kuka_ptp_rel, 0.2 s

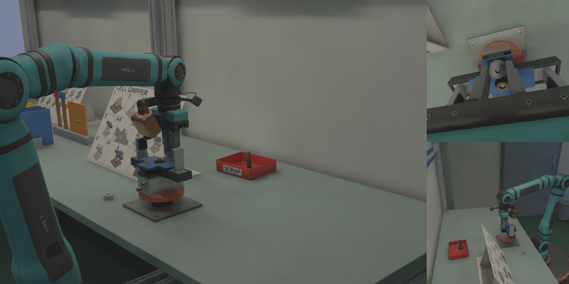R joints -17 -17 117 0 81 -163, 458 121 153, 0 0 -100, 0 -100 0, 27. Camera -416 -1111 584, 62 74 -26, 76 -65 -4

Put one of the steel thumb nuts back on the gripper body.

PTP_REL {A1 0.11, A2 0.17, A3 -0.13, A4 0.22, A5 0.38, A6 23.34}
GRIP(0.4)
